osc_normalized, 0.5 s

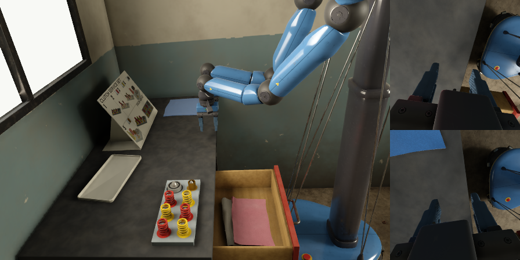R 517 -291 861, 0 0 -100, -100 0 0, 56. L 519 -107 863, 0 0 -100, -100 0 0, 56. Base. Camera 417 1160 1545, 12 -87 -48, -99 -8 -9

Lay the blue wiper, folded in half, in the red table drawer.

[0.000, 0.000, 0.000, 0.000, 0.000, 0.000, -0.20, 0.000, 0.000, 0.000, 0.000, 0.000, 0.000, -0.20, 0.006, -0.290, 0.000]
